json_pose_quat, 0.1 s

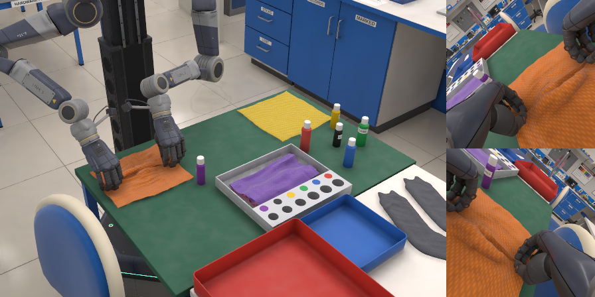R 340 -296 14, 2 5 -100, 99 13 3, 1, tips 16 43 121, 21 58 124, 5 62 124, -12 57 122, -28 59 110. L 340 -118 14, 2 -5 -100, -99 14 -2, 1, tips 16 -45 120, 21 -56 123, 4 -65 124, -12 -59 121, -28 -61 109. Base. Camera 1478 -718 958, -66 48 -57, 58 81 0
{"right": {"position": [0.340, -0.296, 0.014], "rotation": [0.009, -0.657, -0.753, -0.025], "gripper": 0.001, "thumb": [0.016, 0.043, 0.121], "index": [0.021, 0.058, 0.124], "middle": [0.005, 0.062, 0.124], "ring": [-0.012, 0.057, 0.122], "little": [-0.028, 0.059, 0.110]}, "left": {"position": [0.340, -0.118, 0.014], "rotation": [0.010, 0.653, -0.757, 0.025], "gripper": 0.001, "thumb": [0.016, -0.045, 0.120], "index": [0.021, -0.056, 0.123], "middle": [0.004, -0.065, 0.124], "ring": [-0.012, -0.059, 0.121], "little": [-0.028, -0.061, 0.109]}, "base": [0.000, 0.000, 0.000]}

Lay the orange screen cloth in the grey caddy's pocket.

{"right": {"position": [0.338, -0.297, 0.015], "rotation": [0.012, -0.658, -0.752, -0.023], "thumb": [0.016, 0.046, 0.120], "index": [0.021, 0.055, 0.123], "middle": [0.005, 0.058, 0.123], "ring": [-0.012, 0.056, 0.122], "little": [-0.028, 0.060, 0.110]}, "left": {"position": [0.338, -0.117, 0.015], "rotation": [0.013, 0.653, -0.757, 0.022], "gripper": 0.000, "thumb": [0.017, -0.046, 0.120], "index": [0.021, -0.055, 0.123], "middle": [0.004, -0.062, 0.124], "little": [-0.028, -0.060, 0.109]}}
